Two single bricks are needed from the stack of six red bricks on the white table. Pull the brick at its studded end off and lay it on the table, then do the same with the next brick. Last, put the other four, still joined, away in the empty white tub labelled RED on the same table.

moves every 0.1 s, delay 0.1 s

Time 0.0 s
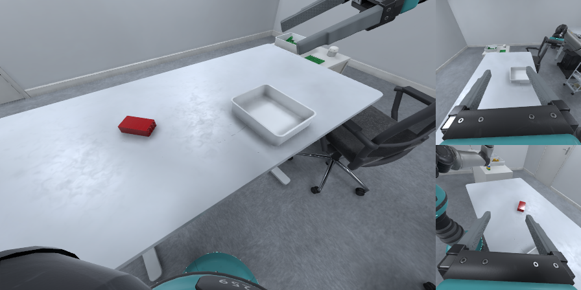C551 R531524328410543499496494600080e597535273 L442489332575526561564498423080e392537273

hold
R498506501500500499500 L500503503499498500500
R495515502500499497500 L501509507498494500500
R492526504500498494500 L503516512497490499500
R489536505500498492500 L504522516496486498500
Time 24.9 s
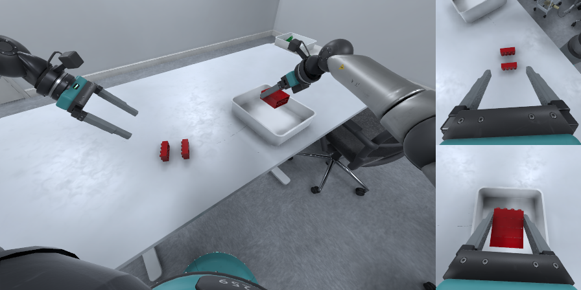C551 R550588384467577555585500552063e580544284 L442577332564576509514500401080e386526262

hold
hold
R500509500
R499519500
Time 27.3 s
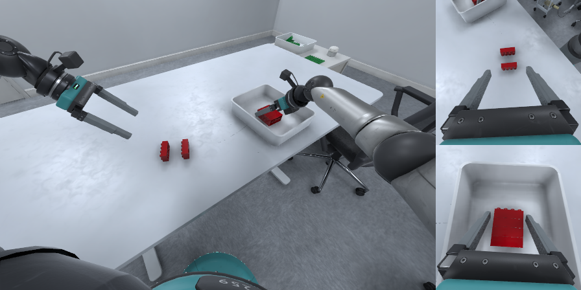C551 R550605383467577555585500552080e576552284 L442577332564576509514500401080e386526262

R503463496
R505457492499500500500
R507456488
R508459487
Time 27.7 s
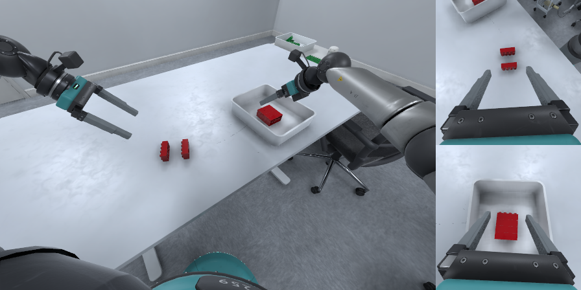C551 R552588380467577555586500552080e585545281 L442577332564576509514500401080e386526262

R507464487
R506472490
R504480493
R503489496
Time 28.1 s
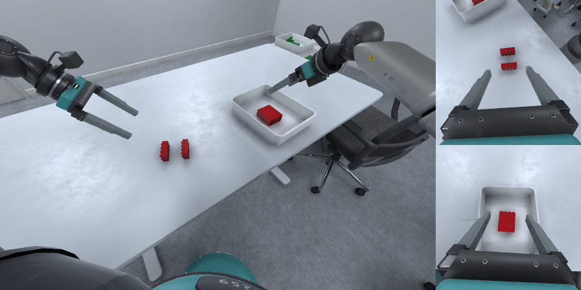C551 R555576376467577555586500552080e590540278 L442577332564576509514500401080e386526262

hold
R500499500
hold
hold
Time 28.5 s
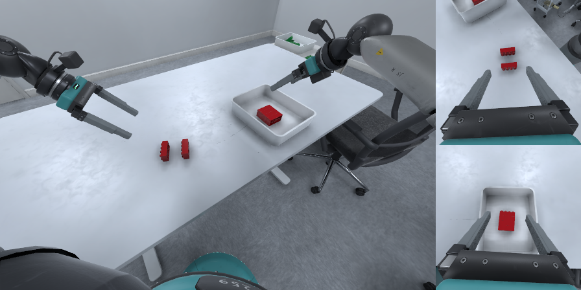C551 R555574375467577555585500552080e591539278 L442577332564576509514500401080e386526262

R500501500
hold
hold
hold
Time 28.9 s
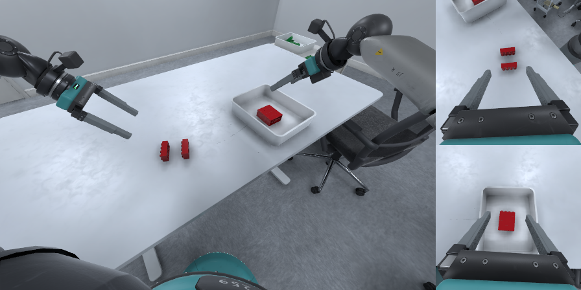C551 R555574375467577555585500552080e591539278 L442577332564576509514500401080e386526262

hold
hold
hold
hold
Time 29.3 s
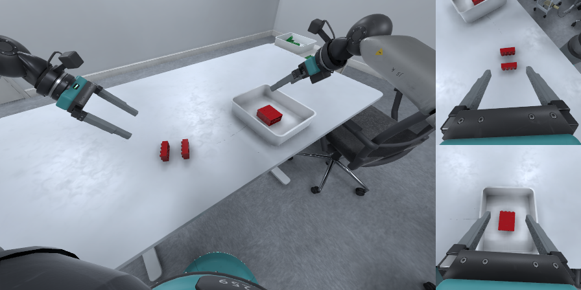C551 R555574375467577555585500552080e591539278 L442577332564576509514500401080e386526262

done
